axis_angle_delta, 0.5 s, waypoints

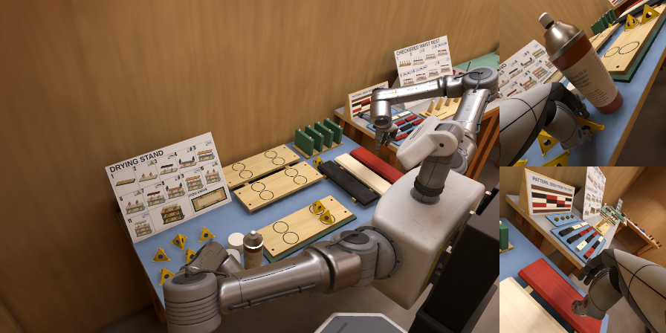R 421 -535 153, 0 0 -100, -2 -100 0, 40, tips 14 23 134, 26 79 135, 7 79 135, -11 44 71. L 452 293 22, 12 -7 -99, -77 63 -14, 23, tips 15 -31 134, 25 -69 135, 7 -70 135, -10 -43 68. Base. Camera -141 785 1085, 57 -54 -62, -70 -72 -1

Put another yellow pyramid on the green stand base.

right position: 0.0 0.1 0.1; thumb: 0.0 -0.1 0.0; index: 0.0 0.0 0.1; middle: 0.0 -0.1 0.0; ring: 0.0 0.0 0.0
left position: 2.8 0.0 6.0; rotation: -0.03 -0.63 0.78 0.3; gripper: 0.8; thumb: 0.0 -0.4 -0.1; index: -0.1 0.3 -0.1; middle: 0.0 0.2 0.0; ring: -0.1 0.0 -0.1
base: 0.0 0.0 0.0
